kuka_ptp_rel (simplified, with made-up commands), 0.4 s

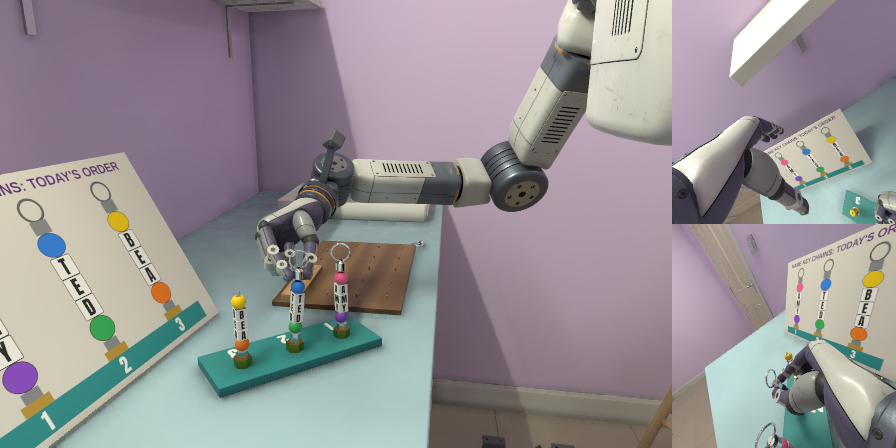R joints 16 28 -25 92 91 -60 -1, 473 -57 126, -42 75 -52, 87 50 2, 3, tips 15 33 125, 16 57 126, 6 44 67, -10 41 60, -21 41 54. L joints 101 10 -71 77 62 -97 61, 625 -19 495, 0 0 -100, -100 0 0, 96, tips 15 12 123, 21 -106 124, 4 -106 125, -13 -107 122, -28 -104 102. Torso joints 791. Camera 281 565 364, 21 -94 -26, -98 -21 -2

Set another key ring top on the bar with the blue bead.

R: PTP_REL {A1 0.36, A2 -0.23, A3 -0.10, A4 -0.49, A5 -0.02, A6 -0.07, A7 -0.11}
R: GRIP(0.5)
